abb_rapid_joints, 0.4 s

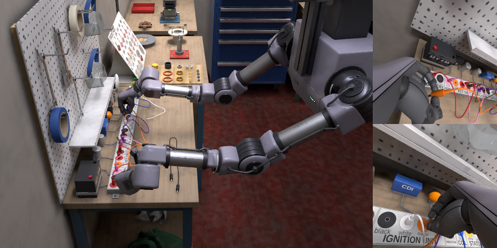R joints 37 15 62 -3 -62 28, 668 -463 68, 6 0 -100, 85 -53 5, 2, tips 15 37 125, 21 57 126, 5 52 126, -11 40 66, -27 37 60. L joints 49 -9 51 39 -76 37, 674 0 119, -29 -86 -42, -86 5 51, 1, tips 15 -34 108, 22 -56 109, 5 -45 63, -12 -43 56, -28 -40 51. Torso joints 523. Base. Camera 682 1027 1000, -16 -81 -56, -98 19 0
T_ROB_R: MoveAbsJ [36.8,15.5,61.9,-3.4,-62.3,27.8], vmax, fine, tool0;
T_ROB_R: g_MoveTo 2.2;
T_ROB_R: Set_thumb [15.1,37.4,124.9];
T_ROB_R: Set_index [21.3,57.0,125.6];
T_ROB_R: Set_middle [5.0,52.3,126.4];
T_ROB_R: Set_ring [-11.3,39.9,66.1];
T_ROB_R: Set_little [-27.0,37.4,59.8];
T_ROB_L: MoveAbsJ [48.6,-8.9,50.8,38.7,-76.2,37.1], vmax, fine, tool0;
T_ROB_L: g_MoveTo 0.8;
T_ROB_L: Set_thumb [15.4,-34.4,108.0];
T_ROB_L: Set_index [21.6,-55.6,109.2];
T_ROB_L: Set_middle [5.0,-44.8,62.9];
T_ROB_L: Set_ring [-11.8,-42.8,56.1];
T_ROB_L: Set_little [-27.7,-40.0,50.8];
Set_torso [523.3];
Set_base [0.0,0.0,0.0];

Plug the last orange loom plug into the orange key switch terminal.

T_ROB_R: MoveAbsJ [36.2,15.3,61.8,-3.6,-61.8,28.0], vmax, fine, tool0;
T_ROB_R: g_MoveTo 0.2;
T_ROB_R: Set_thumb [16.1,46.3,121.9];
T_ROB_R: Set_index [20.3,50.3,123.7];
T_ROB_R: Set_middle [5.0,46.7,123.6];
T_ROB_R: Set_ring [-11.3,39.9,63.1];
T_ROB_R: Set_little [-27.0,37.4,57.2];
T_ROB_L: MoveAbsJ [48.5,-8.8,51.1,38.7,-76.3,37.2], vmax, fine, tool0;
T_ROB_L: g_MoveTo 0.0;
T_ROB_L: Set_thumb [17.0,-40.9,104.8];
T_ROB_L: Set_index [21.6,-50.2,106.3];
T_ROB_L: Set_middle [5.0,-44.3,63.6];
T_ROB_L: Set_ring [-11.7,-42.9,56.1];
T_ROB_L: Set_little [-27.5,-40.1,50.7];
